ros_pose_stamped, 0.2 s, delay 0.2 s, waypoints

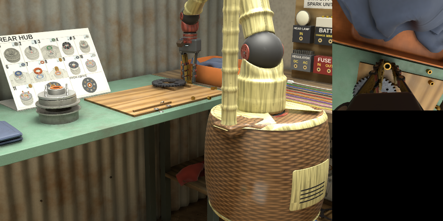R 654 -196 871, -1 0 -100, -92 -39 1, 23. Base. Camera -975 1071 1306, 79 -55 -27, -57 -82 -1
pose: {position: {x: 0.6545, y: -0.1962, z: 0.8712}, orientation: {x: 0.833, y: -0.553, z: -0.004, w: 0.001}}
gripper: {position: 0.0225}
base: {forward: 0.0000, left: 0.0000, turn_left: 0.000}

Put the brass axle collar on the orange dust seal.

pose: {position: {x: 0.6555, y: -0.1933, z: 0.8972}, orientation: {x: 0.836, y: -0.548, z: -0.003, w: -0.001}}
gripper: {position: 0.0141}
base: {forward: 0.0002, left: 0.0001, turn_left: -0.001}
